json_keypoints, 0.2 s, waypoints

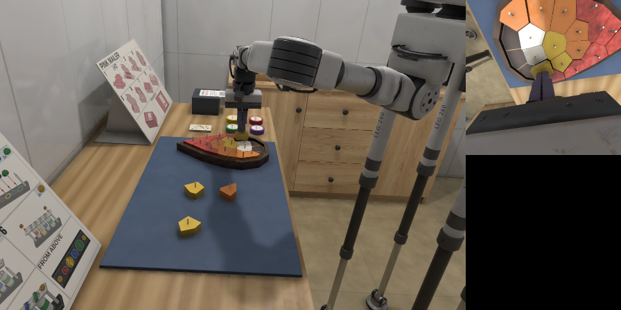R 524 -344 84, -1 0 -100, 94 -34 -1, 1. Base. Camera 967 584 531, -36 -80 -47, -92 39 5
{"arm": {"points": [525.1, -344.4, 204.4, 514.1, -340.8, 84.4, 534.0, -348.1, 84.3]}, "base": [0.0, 0.0, 0.000]}

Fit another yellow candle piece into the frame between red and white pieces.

{"arm": {"points": [524.3, -344.0, 194.4, 513.8, -340.6, 74.4, 532.6, -347.5, 74.3]}, "base": [-0.1, 0.0, 0.000]}
